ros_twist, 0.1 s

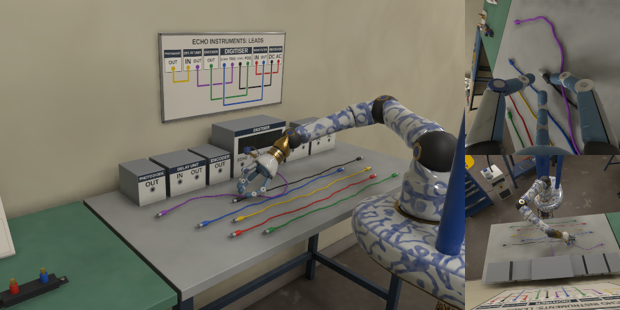R 561 215 899, 7 81 -59, -4 -58 -81, 30, tips 0 -23 146, 20 12 147, -20 11 147. Base. Camera -330 1025 1435, 72 -61 -33, -64 -77 2

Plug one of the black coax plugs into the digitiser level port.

twist: {linear: {x: -0.008, y: 0.021, z: -0.009}, angular: {x: 0.00, y: 0.00, z: 0.00}}
gripper: {position: 0.029}
thumb: {thumb_x: 0.000, thumb_y: 0.000, thumb_z: 0.000}
index: {index_x: 0.000, index_y: 0.000, index_z: 0.000}
middle: {middle_x: 0.000, middle_y: 0.000, middle_z: 0.000}
cmd_vel: {linear: {x: 0.000, y: 0.000}, angular: {z: 0.00}}
